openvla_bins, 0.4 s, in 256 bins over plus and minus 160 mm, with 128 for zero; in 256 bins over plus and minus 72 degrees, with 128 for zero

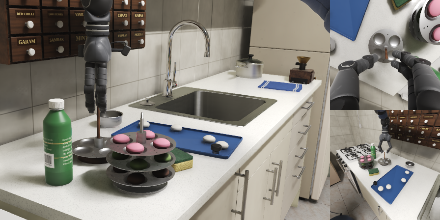R -179 -20 1023, -3 97 25, 4 25 -97, 34, tips 0 -29 177, 15 28 178, -15 28 178. Camera 1307, 4 -97 -25

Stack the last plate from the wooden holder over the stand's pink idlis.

125 180 142 128 128 128 39 128 131 127 128 125 128 128 125 128
